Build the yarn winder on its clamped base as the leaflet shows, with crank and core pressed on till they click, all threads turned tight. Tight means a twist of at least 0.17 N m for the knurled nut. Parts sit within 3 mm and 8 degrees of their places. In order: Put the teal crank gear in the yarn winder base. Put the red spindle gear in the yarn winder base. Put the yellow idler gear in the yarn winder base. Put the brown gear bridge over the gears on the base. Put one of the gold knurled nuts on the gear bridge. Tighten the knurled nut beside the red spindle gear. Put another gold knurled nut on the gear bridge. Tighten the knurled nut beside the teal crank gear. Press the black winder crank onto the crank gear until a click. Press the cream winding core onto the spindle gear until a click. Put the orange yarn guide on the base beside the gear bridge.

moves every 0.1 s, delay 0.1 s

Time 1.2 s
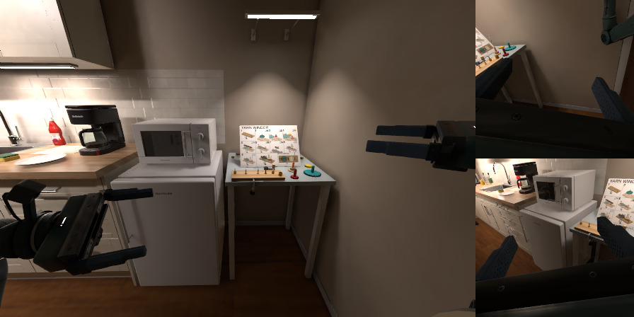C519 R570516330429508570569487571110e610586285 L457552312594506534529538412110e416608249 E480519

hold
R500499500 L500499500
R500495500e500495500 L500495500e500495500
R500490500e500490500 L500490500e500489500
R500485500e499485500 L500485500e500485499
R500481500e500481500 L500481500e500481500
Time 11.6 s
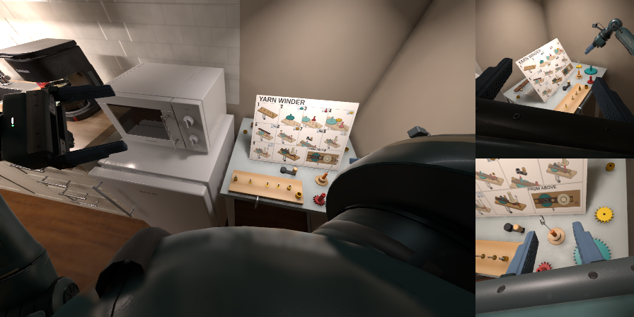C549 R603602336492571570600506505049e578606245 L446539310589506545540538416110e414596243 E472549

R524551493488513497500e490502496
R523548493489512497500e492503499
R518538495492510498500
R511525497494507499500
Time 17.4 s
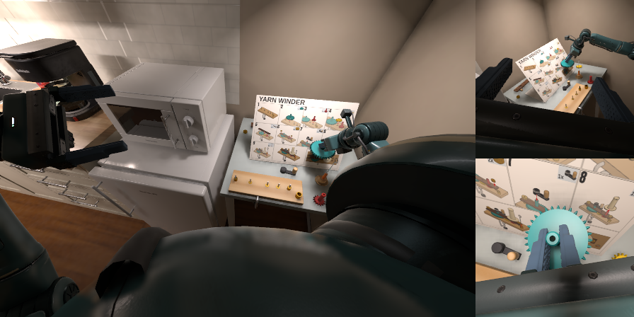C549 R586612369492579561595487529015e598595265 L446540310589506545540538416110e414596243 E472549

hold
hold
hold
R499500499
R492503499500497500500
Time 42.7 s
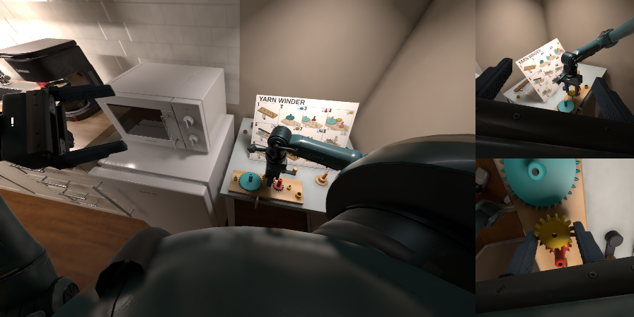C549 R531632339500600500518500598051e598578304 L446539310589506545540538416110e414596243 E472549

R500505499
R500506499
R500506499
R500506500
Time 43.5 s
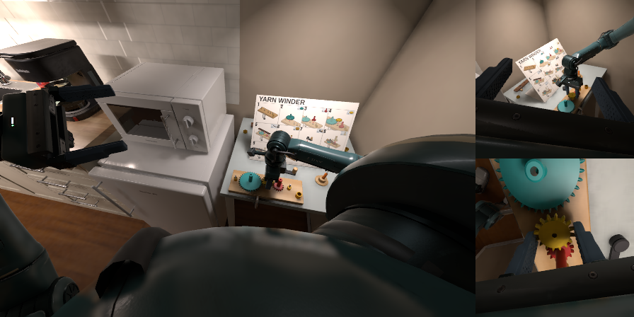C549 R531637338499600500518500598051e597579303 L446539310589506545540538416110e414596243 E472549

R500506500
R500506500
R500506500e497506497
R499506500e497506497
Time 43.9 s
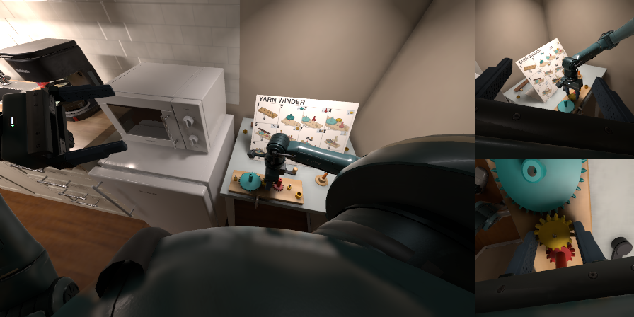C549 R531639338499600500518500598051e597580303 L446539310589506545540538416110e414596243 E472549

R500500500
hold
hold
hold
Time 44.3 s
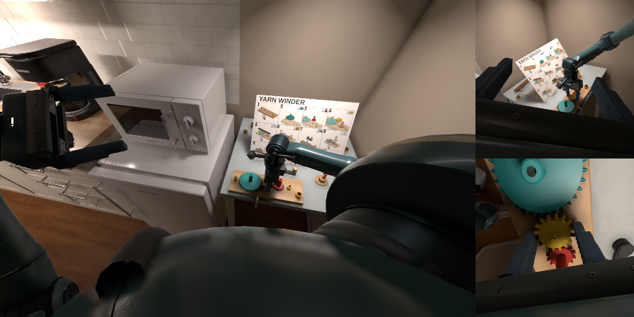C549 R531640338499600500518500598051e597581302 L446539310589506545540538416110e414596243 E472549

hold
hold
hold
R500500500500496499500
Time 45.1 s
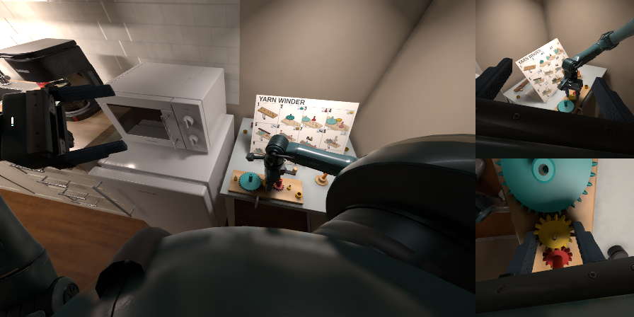C549 R531641338500600500504500600051e597580303 L446539310589506545540538416110e414596243 E472549

R500502500500505500500
R500503500500512500500
R500503500500514500500
R500503500500510500500
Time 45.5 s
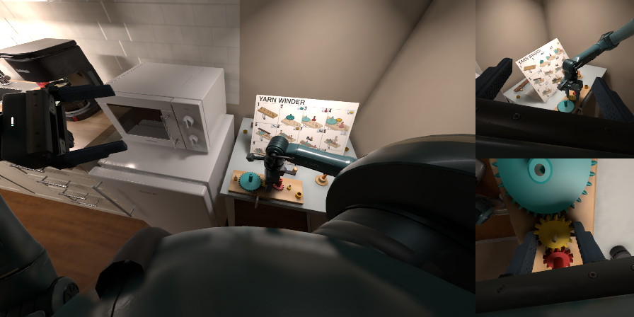C549 R531642338500600500512500599051e597581302 L446539310589506545540538416110e414596243 E472549

R500503500
R500502500500501500500
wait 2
R500500500
hold
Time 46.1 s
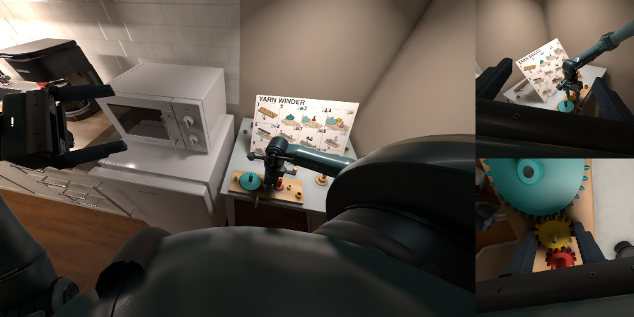C549 R531642338500600500519500598051e596582302 L446539310589506545540538416110e414596243 E472549

hold
hold
R500500500500500500518
hold
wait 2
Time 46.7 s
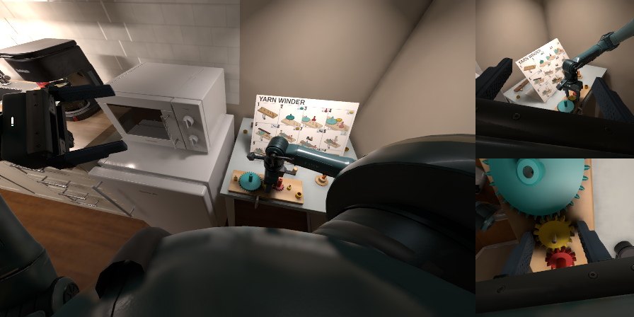C549 R531642338500600500518500598064e596582302 L446539310589506545540538416110e414596243 E472549

hold
hold
R500491500
R499481500
R499470500
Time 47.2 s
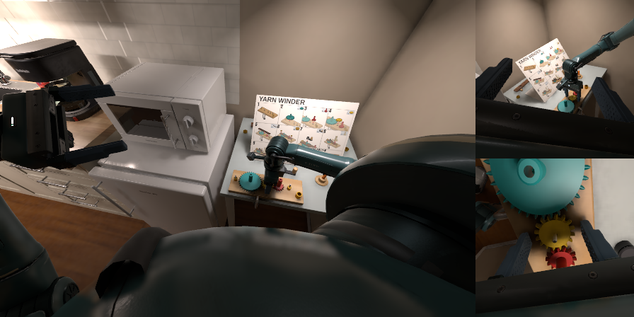C549 R531641338500600500518500598069e597581302 L446539310589506545540538416110e414596243 E472549

R500464501500500500496
R501462505500501500500
R501462510500501501500
R501463520500502502500
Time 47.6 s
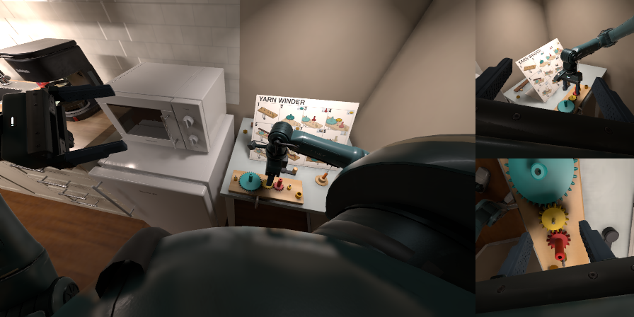C549 R531626339500600501519500598065e598576305 L446539310589506545540538416110e414596243 E472549

R503464531500503503500
R504465536500504503500
R504465536500504503500e493484518
R503466536500503504500e494479519
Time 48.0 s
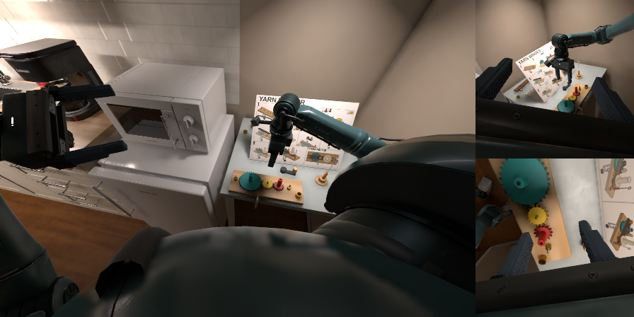C549 R532610351496600501523500597065e596572311 L446539310589506545540538416110e414596243 E472549

R504465536500503504500e493478518
R504465536500504503500e492477518
R504465537501504503500e490477518
R504466537501504503500e488478517
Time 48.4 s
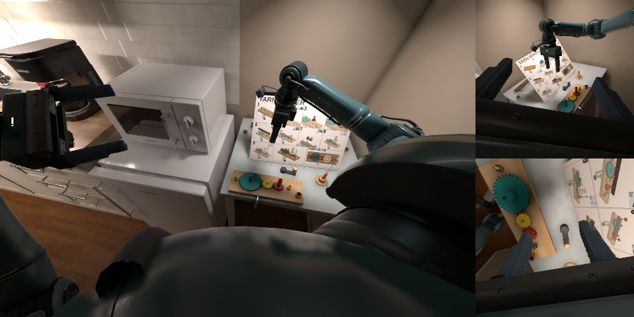C549 R533595366491600500528502596065e593562319 L446539310589506545540538416110e414596243 E472549

R503466536500504503500e486477517
R503466535500503503500e483478517
R503468533501503503500e484477515
R503475525501503503500
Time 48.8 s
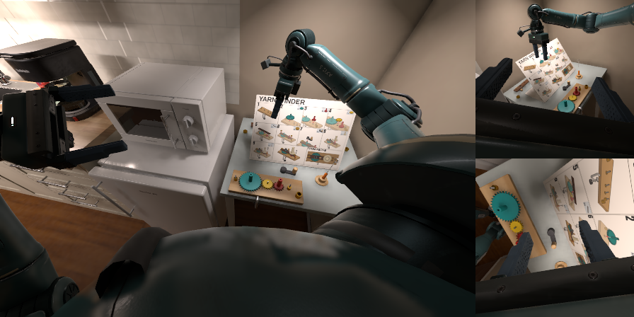C549 R535580382486599501533504594065e586552327 L446539310589506545540538416110e414596243 E472549

R502484516
R501493508
R500498503
hold
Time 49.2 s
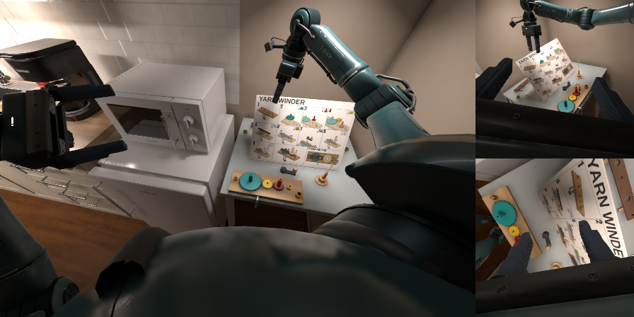C549 R535572390483599502535504594065e581547330 L446539310589506545540538416110e414596243 E472549

R500500500
hold
B500498502
B501493504
B502488508
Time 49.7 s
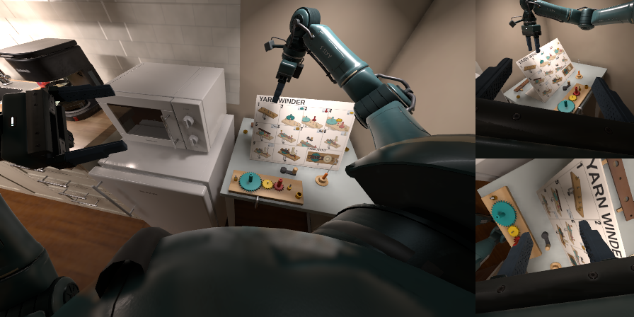C549 R535572390483599502535504594065e582547330 L446539310589506545540538416110e414596243 E472549

B503483511
B503479514
B504475516
B504472518
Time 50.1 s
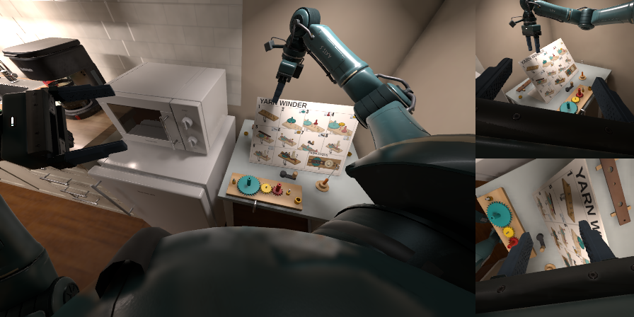C549 R535572390483599502535504594065e581547329 L446539310589506545540538416110e413596243 E472549

B505469520
B505467522
B506464524
B506464524
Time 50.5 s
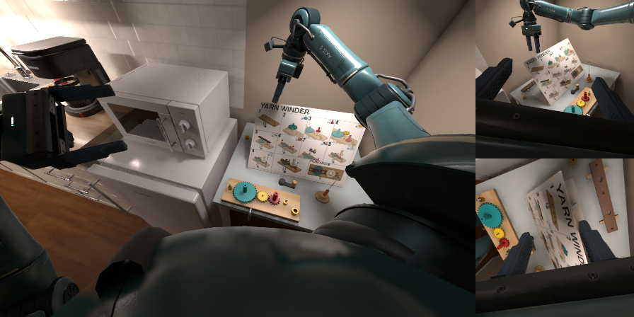C549 R535572390483599502535504594065e581547329 L446539310589506545540538416110e412596243 E472549

B506463524
B506463524
B506463524
B506465523
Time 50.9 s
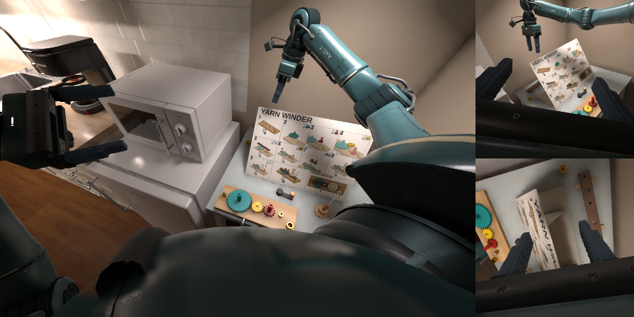C549 R535572390483599502535504594065e581547329 L446539310589506545540538416110e412596243 E472549

B505467522
B505470520
B504473518
B503477515
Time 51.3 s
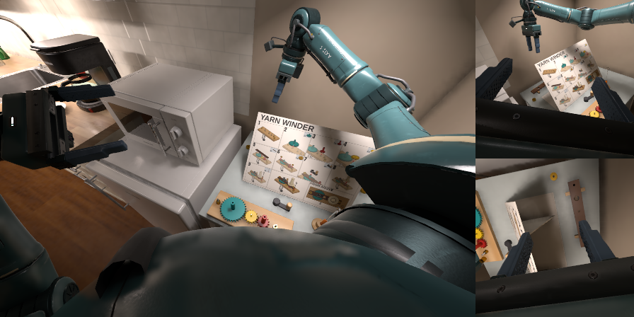C549 R535572390483599502535504594065e581547329 L446539310589506545540538416110e413596243 E472549

B503481512
B503485510
B502490507
B500495504
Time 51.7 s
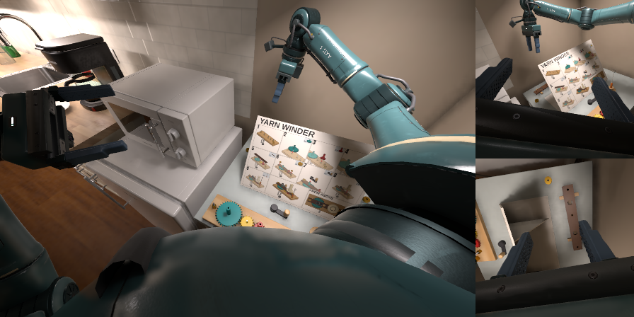C549 R535573390483599502535504594065e581547330 L446539310589506545540538416110e413596243 E472549

hold
hold
hold
hold
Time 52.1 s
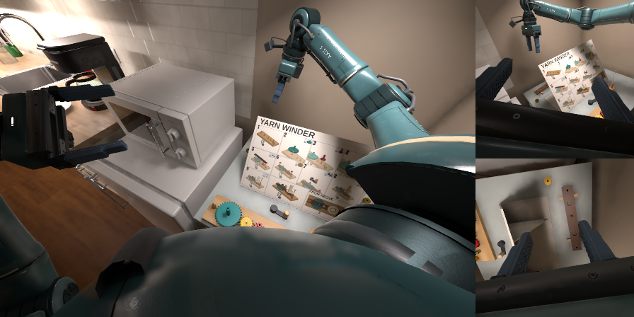C549 R535572390483599502535504594065e581547331 L446539310589506545540538416110e414596243 E472549

hold
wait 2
R500501500
R499504501500499500500
R497510502e501498500
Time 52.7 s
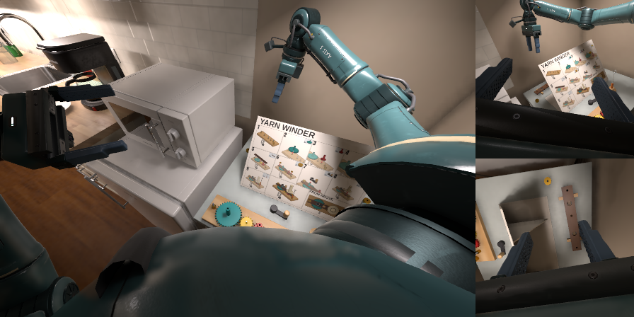C549 R535573390483599502535504594065e581547330 L446539310589506545540538416110e414596243 E472549

R496517503500498501500e503498499
R496523504500497502500e504500498
R496531504500496502500e504501498
R497537504500496502500e506498497
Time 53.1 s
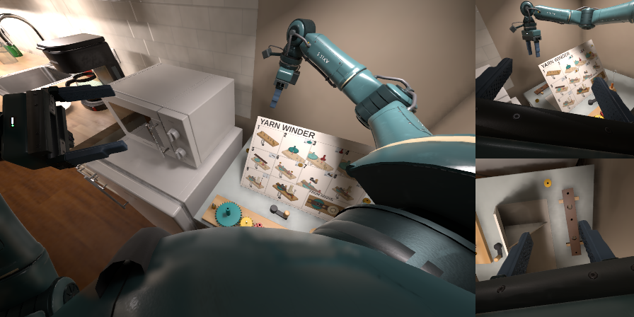C549 R534580391482598501532505595065e582547330 L446539310589506545540538416110e414596243 E472549

R501542504500497502500e507498496
R506545503501499503500e509498496
R510547502501500503500e510499494
R515546501501501502500e509500494
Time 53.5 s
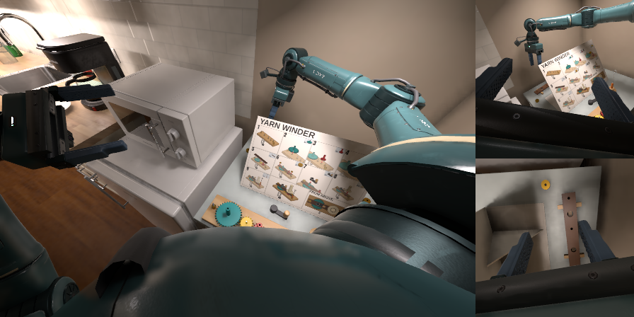C549 R534597393479598500528506596065e585546329 L446539310589506545540538416110e414596243 E472549

R519546500502502501500e508498496
R524543500502503501500e509500494
R527538499503503501500e510500494
R526533498503503500500e509499494
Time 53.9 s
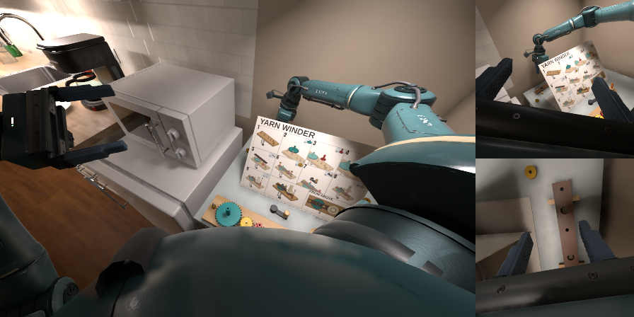C549 R542617393476597503531504595065e589546327 L446539310589506545540538416110e414596243 E472549

R524526499502503499500e504499498
R520521499502503499500e504499497
R514514499502502499500e504500497
R508507499e501500500
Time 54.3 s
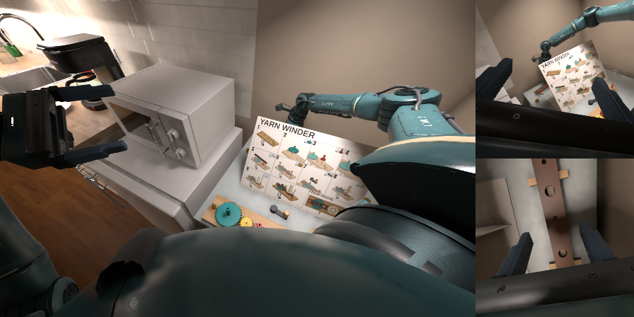C549 R552630393477597508535501594065e591546325 L446539310589506545540538416110e414596243 E472549

hold
R500500500500501500500
hold
R500500500500500500500
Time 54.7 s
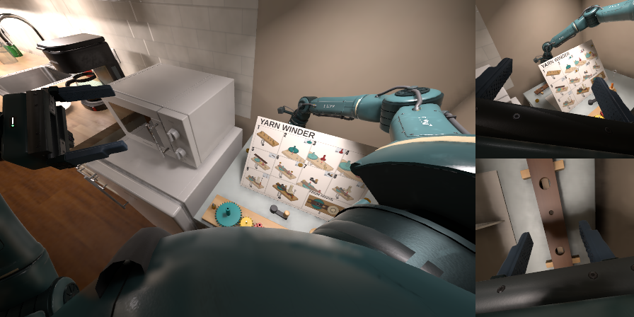C549 R554632393477597509536500593065e592546325 L446539310589506545540538416110e414596243 E472549

R499502500
R499508499
R499515498
R499521498
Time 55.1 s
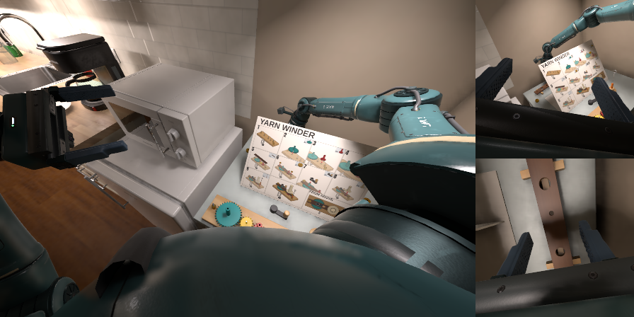C549 R554633392477597509536500593065e591547325 L446539310589506545540538416110e414596243 E472549

R499522499
R499518500500499500500
R500513500
hold
